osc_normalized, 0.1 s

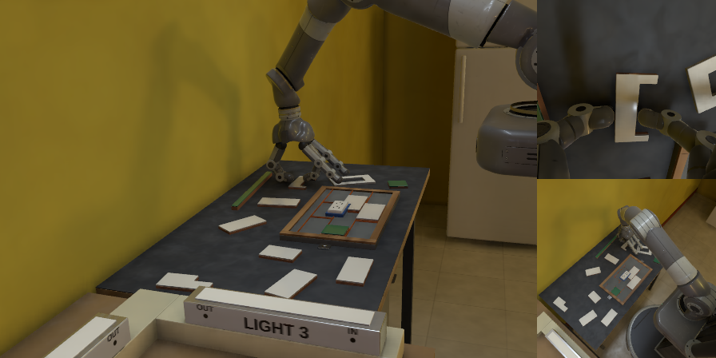R 653 -174 9, -11 -1 -99, -99 -9 11, 27, tips 0 -27 158, 30 124 157, 0 24 160, -30 121 160. Base. Camera 50 1175 462, 44 -85 -29, -89 -45 -5

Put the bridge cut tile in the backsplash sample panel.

[0.000, 0.000, 0.000, 0.000, 0.000, 0.000, 0.76, 0.000, 0.000, 0.000, 0.000, 0.000, 0.000, 0.000, 0.000, 0.000, 0.000, 0.000, 0.000, 0.000, 0.000, 0.000]
